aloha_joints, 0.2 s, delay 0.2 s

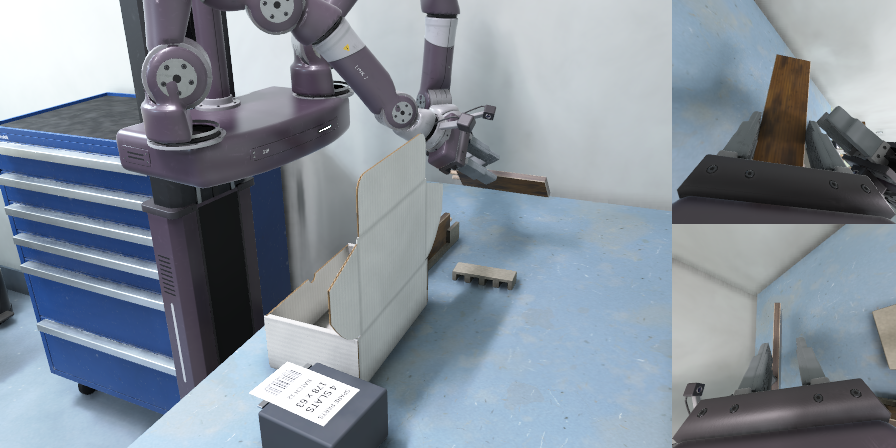R joints -47 4 96 41 -6 -16 -127, 425 213 183, 54 62 -57, 23 -76 -61, 35. L joints 52 30 54 101 -81 -62 -129, 383 286 145, 75 -46 -48, 6 -68 73, 62. Torso joints 781. Base. Camera 874 -867 571, -55 73 -40, 81 59 -5
[0.905, 0.522, 0.934, 1.771, -1.412, -1.079, -2.244, 0.66, -0.820, 0.078, 1.670, 0.715, -0.110, -0.284, -2.217, 0.37, 0.781, 0.000, 0.000, 0.000]

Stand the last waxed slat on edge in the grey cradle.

[0.907, 0.522, 0.933, 1.773, -1.417, -1.082, -2.242, 0.51, -0.864, 0.148, 1.601, 0.683, 0.353, -0.258, -2.470, 0.37, 0.781, 0.000, 0.000, 0.000]
